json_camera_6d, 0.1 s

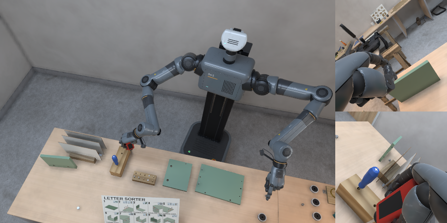R -238 212 1549, -4 55 83, -100 -5 -2, 31, tips -5 19 119, 25 62 123, 6 72 125, -14 66 121. L 521 390 1301, -2 67 74, 16 -73 67, 0, tips 36 -77 95, 30 -110 121, 6 -40 65, -13 -38 59. Base. Camera 1638, 0 -56 -83
{"right": {"position": [-0.238, 0.212, 1.549], "rotation": [-0.026, 0.833, -0.552, -0.999, -0.046, -0.023], "gripper": 0.031, "thumb": [-0.005, 0.019, 0.119], "index": [0.025, 0.062, 0.123], "middle": [0.006, 0.072, 0.125], "ring": [-0.014, 0.066, 0.121]}, "left": {"position": [0.521, 0.390, 1.301], "rotation": [-0.987, -0.131, 0.090, 0.157, -0.729, 0.666], "gripper": 0.000, "thumb": [0.036, -0.077, 0.095], "index": [0.030, -0.110, 0.121], "middle": [0.006, -0.040, 0.065], "ring": [-0.013, -0.038, 0.059]}, "base": [0.000, 0.000, 0.000]}

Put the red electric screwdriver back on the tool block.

{"right": {"position": [-0.288, 0.203, 1.551], "rotation": [-0.174, 0.821, -0.544, -0.984, -0.171, 0.056], "gripper": 0.016, "thumb": [0.014, 0.062, 0.105], "index": [0.024, 0.040, 0.114], "middle": [0.006, 0.055, 0.119], "ring": [-0.013, 0.060, 0.119]}, "left": {"position": [0.522, 0.390, 1.301], "rotation": [-0.987, -0.131, 0.089, 0.157, -0.729, 0.666], "gripper": 0.000, "thumb": [0.036, -0.077, 0.095], "index": [0.030, -0.110, 0.121], "middle": [0.006, -0.040, 0.065], "ring": [-0.013, -0.038, 0.059]}, "base": [0.000, 0.000, 0.000]}
